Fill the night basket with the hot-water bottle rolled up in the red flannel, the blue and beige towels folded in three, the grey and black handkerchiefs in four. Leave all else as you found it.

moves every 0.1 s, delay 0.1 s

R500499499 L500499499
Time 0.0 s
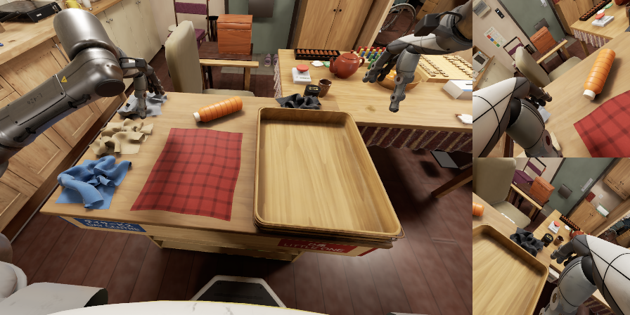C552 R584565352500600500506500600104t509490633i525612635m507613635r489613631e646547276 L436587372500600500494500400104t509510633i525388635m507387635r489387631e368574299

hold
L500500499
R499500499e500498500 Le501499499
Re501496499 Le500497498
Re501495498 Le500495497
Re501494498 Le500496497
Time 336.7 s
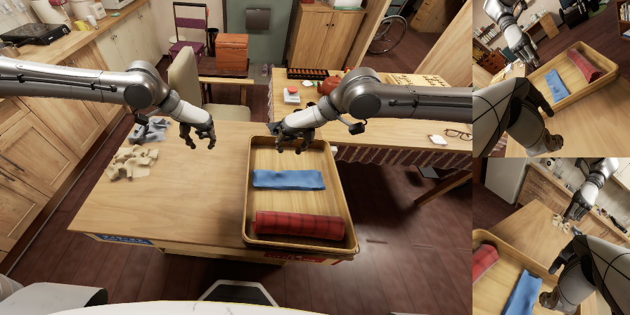C552 R539611345500600499401500514021t514525634i516577635m507547580r489543571e630543294 L472611349500600500400500497021t514475634i517423635m507453580r489457571e370534308

B500571501
B500570501
B500570500
B500567500
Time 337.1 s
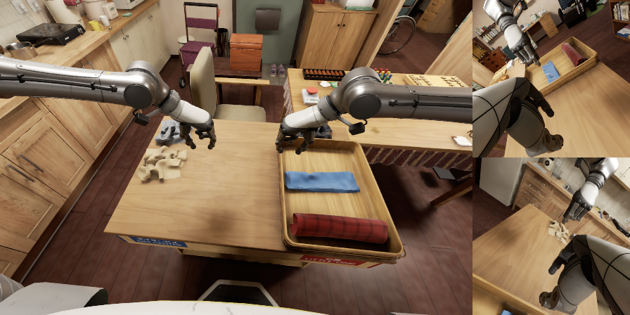C552 R540611345500600499401500514021t514525634i516577635m507547580r489543571e631543294 L472611349500600500400500497021t514475634i517423635m507453580r489457571e371534308

B500563500
B500559500
B500555500
B500549500
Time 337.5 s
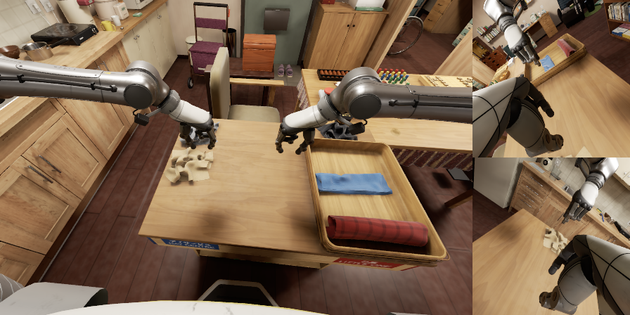C552 R540611345500600499401501514021t514525634i516577635m507547580r489543571e632543294 L472611349500600500400500497021t514475634i517423635m507453580r489457571e372534308

B500543500
B500537500
B500529500
B500521500
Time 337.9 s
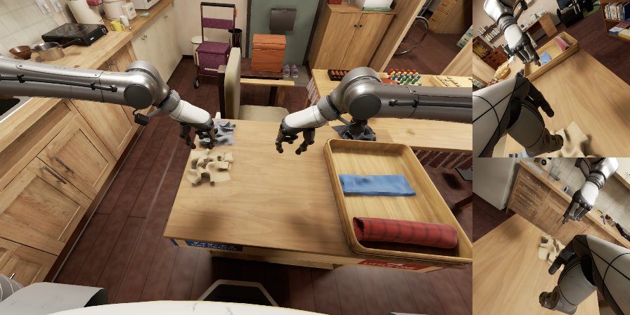C552 R540611345501600499401501514021t514525634i516577635m507547580r489543571e634543294 L472611349500600500400500497021t514475634i517423635m507453580r489457571e374534308

B500513500
B500506500
hold
hold
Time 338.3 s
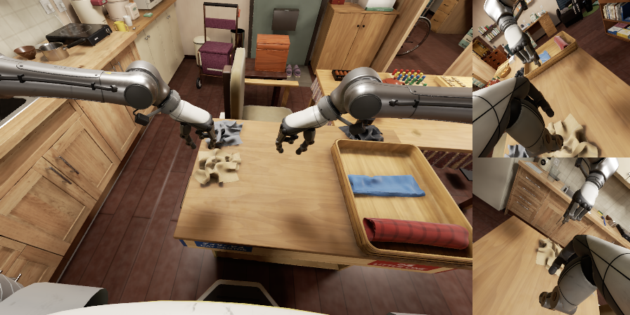C552 R540611345500600499401501514021t514525634i516577635m507547580r489543571e635543293 L472611349500600500400500497021t514475634i517423635m507453580r489457571e375534308

hold
hold
hold
R494499503t501504500i500497500 L498500503t501496500i500503500
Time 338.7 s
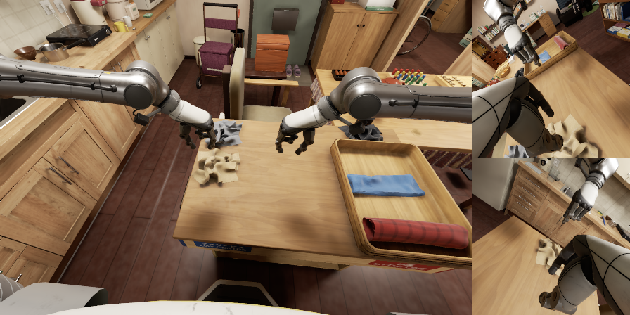C552 R540611345500600499401500514021t514525634i516577635m507547580r489543571e635543294 L472611349500600500400500497021t514475634i517423635m507453580r489457571e375534308

R488500508t501505500i500496500 L498502508t501495499
R482501514i500496500 L497504513t501484497i501514497m500500498r500500498
R478503518t500503500 L495506517t500499500i499502500m500500501r500500501
R473505521t501513497i501487497m500500498r500500498 L494509521t500495499i500506499m499500500r500500499
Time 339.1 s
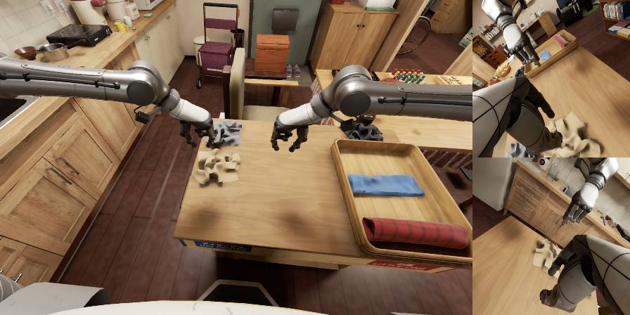C552 R534611350500600499401500514014t515530634i517573635m507547580r489543571e628545301 L471612353500600500400500497006t516465633i517432634m507453579r489457570e376536310

R470508523t500501500i500498500m499500500r500500501 L494512523t499507501i499495501m500500501r500500501
R469511525t500506499i501494499m500500499r500500499 L494515524
R470513526t499494501i499505501m500500501r500500501e469513525 L495516524t499505501
R471515526t499495501e468513523 L496518523
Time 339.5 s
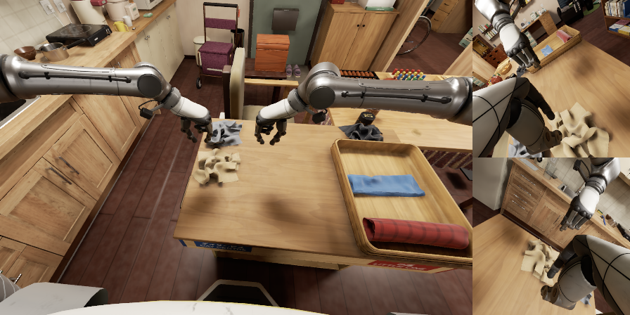C552 R521616360501600498401501514004t516536633i517566634m507547579r489544571e616550312 L468618364500600499400500497013t515470634i516429635m507453580r489457571e379542313

R473516525502501501500i499504501e468513521 L497519522
R475520524 L498522521e514519512
R476522524 L499523520e515518512
R479525522501500500500 L500525518e515518511
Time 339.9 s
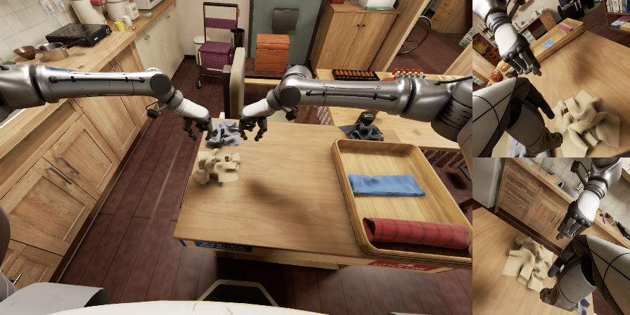C552 R509624371500600499401500514012t515531634i516570635m507547580r489543571e602556320 L467627374500600499400500497015t515472634i516428635m507453580r489457571e384548318

R483527518 L500525515
R488525514 L501521511
R491521511 L501518508
R494515508 L501513506
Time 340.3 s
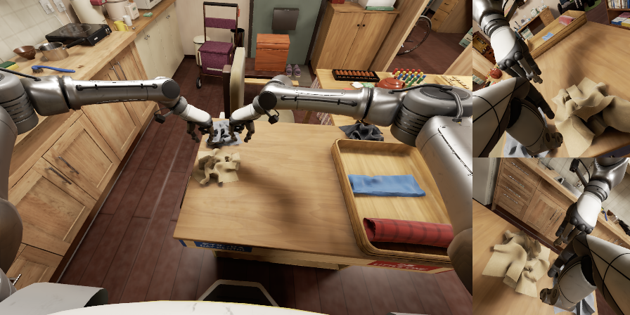C552 R502635379500600499401500514012t515530634i516570635m507547580r489543571e592564323 L467638380500600499400500497015t515472634i516428635m507453580r489457571e389556320

R496510505 L501509503
R498505502 L501504501
hold
R501499498
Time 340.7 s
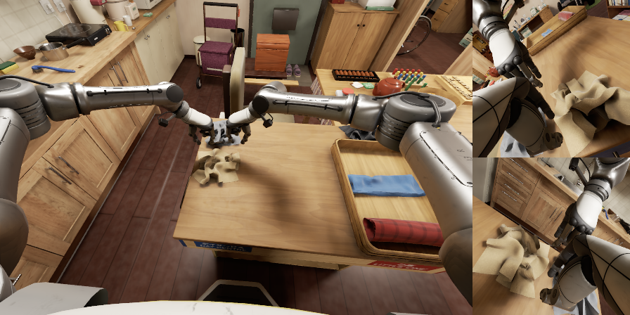C552 R500639381500600500401500514012t515530634i516570635m507547580r489543571e589566324 L467642382500600500400500497015t515472634i516428635m507453580r489457571e390558321

hold
hold
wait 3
L502498499
hold
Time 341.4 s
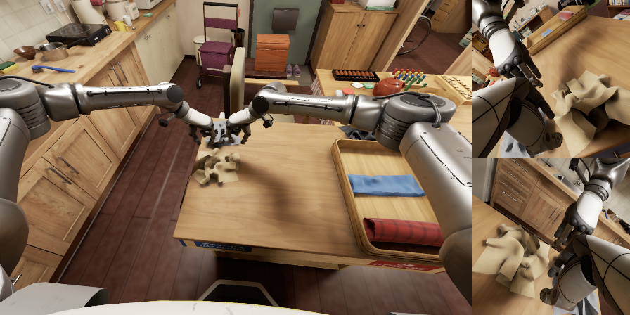C552 R500639381500600500401500514012t515530634i516570635m507547580r489543571e589566324 L467642382500600500400500497015t515472634i516428635m507453580r489457571e390558321

hold
hold
R499501498500498500500 L500501499
R497504497500497501500 L500504499500500499500
R495507497500495501500 L500506498
